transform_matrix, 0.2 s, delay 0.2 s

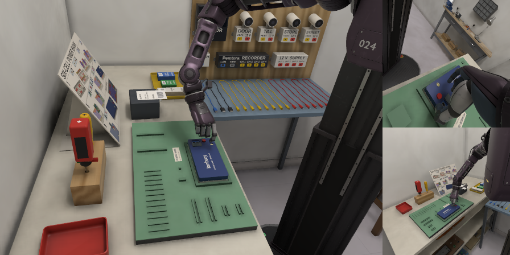R 269 -355 68, -4 -1 -100, 25 97 -2, 35, tips 13 8 96, 13 73 97, 6 37 62, -8 34 55, -17 33 50. Base. Camera 871 126 603, -62 -56 -55, -70 71 7
matrix: -0.968 0.248 -0.044 0.269 0.249 0.969 -0.007 -0.355 0.041 -0.017 -0.999 0.068; gripper: 0.035; thumb: 0.013 0.008 0.096; index: 0.013 0.073 0.097; middle: 0.006 0.037 0.062; ring: -0.008 0.034 0.055; little: -0.017 0.033 0.050
base: 0.000 0.000 0.000

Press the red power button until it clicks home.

matrix: -0.968 0.249 -0.045 0.255 0.249 0.968 -0.005 -0.345 0.042 -0.016 -0.999 0.131; gripper: 0.041; thumb: 0.012 0.003 0.097; index: 0.012 0.075 0.098
